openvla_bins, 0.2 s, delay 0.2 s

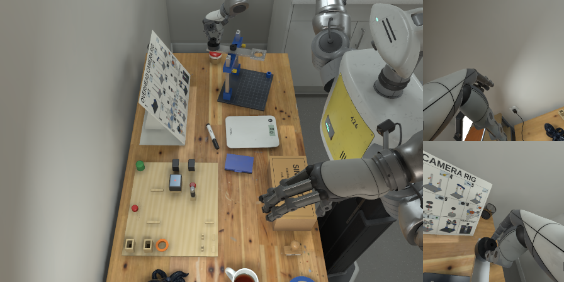R 7 -434 1528, 4 60 80, -84 -42 36, 13, tips 15 29 134, 16 69 135, 7 47 79, -11 44 70. L 146 111 625, -47 61 64, 86 17 48, 104, tips 9 10 133, 25 -112 135, 6 -113 135, -11 -113 131. Base. Camera 1229, 0 -59 -81

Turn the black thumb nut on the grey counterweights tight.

128 128 128 131 167 179 0 128 129 128 128 128 128 128 128 126 128 128 126 128 128 128 128 128 128 255 128 128 128 128 128 128 128 128 128 128 128 128 128 128 128
